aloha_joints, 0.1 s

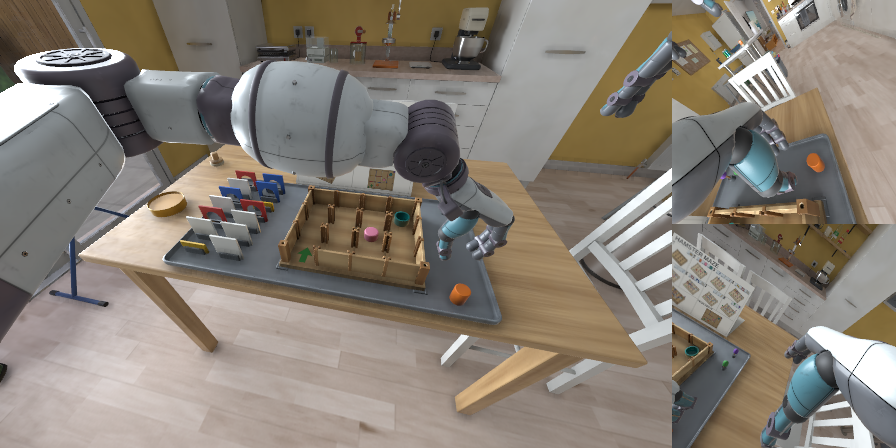R joints 127 67 -57 114 -102 95 -138, 693 -350 367, 0 0 -100, 100 0 0, 119, tips 21 -14 152, 30 130 154, 6 130 155. L joints 134 28 -96 116 80 -47 21, 611 -162 133, 3 -4 -100, -30 95 -5, 41, tips 21 -27 154, 30 -88 154, 6 -88 155. Torso joints 274. Base. Head 12 42. Camera 261 17 479, 73 15 -67, 21 -98 0
[2.341, 0.482, -1.676, 2.026, 1.404, -0.824, 0.373, 0.35, 0.021, -0.027, 0.154, 0.030, -0.088, 0.154, 0.006, -0.088, 0.155, 2.222, 1.169, -0.986, 1.981, -1.789, 1.656, -2.409, 1.00, 0.021, -0.014, 0.152, 0.030, 0.130, 0.154, 0.006, 0.130, 0.155, 0.274, 0.000, 0.000, 0.000, 0.209, 0.734]

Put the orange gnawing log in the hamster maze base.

[2.333, 0.451, -1.666, 2.001, 1.540, -0.819, 0.179, 0.35, 0.021, -0.027, 0.154, 0.030, -0.089, 0.154, 0.006, -0.089, 0.154, 2.230, 1.166, -0.982, 1.977, -1.785, 1.663, -2.411, 1.00, 0.021, -0.014, 0.152, 0.030, 0.130, 0.154, 0.006, 0.130, 0.155, 0.270, 0.000, 0.000, 0.000, 0.209, 0.734]
